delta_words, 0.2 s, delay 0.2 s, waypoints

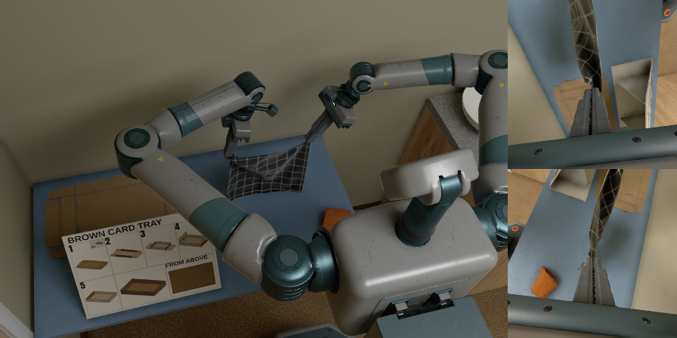R 219 1209 969, -46 88 -12, -39 -8 92, 1. L -32 1207 908, -20 98 -6, 18 -2 -98, 1. Base. Camera 1550, 3 82 57, 100 -4 0

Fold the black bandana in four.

R near 1 tipaway 0 close 1 L down 1 near 1 tipaway 2 ccw 15 close 1 B500500500
